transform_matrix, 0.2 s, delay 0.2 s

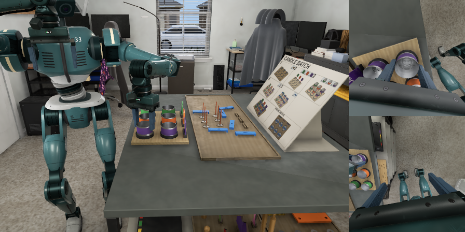R 416 1 275, 0 0 -100, 0 -100 0, 110. L 504 273 56, 0 1 -100, -72 -69 -1, 57. Base. Camera 1312 128 430, -88 28 -38, 31 95 0
right matrix: 1.000 -0.001 0.000 0.416 -0.001 -1.000 0.001 0.001 0.000 -0.001 -1.000 0.275; gripper: 0.110
left matrix: 0.695 -0.719 0.000 0.504 -0.719 -0.695 0.014 0.273 -0.010 -0.010 -1.000 0.056; gripper: 0.057
base: 0.000 0.000 0.000

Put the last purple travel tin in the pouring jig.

left matrix: 0.695 -0.719 0.001 0.504 -0.719 -0.695 0.015 0.273 -0.010 -0.011 -1.000 0.048; gripper: 0.047
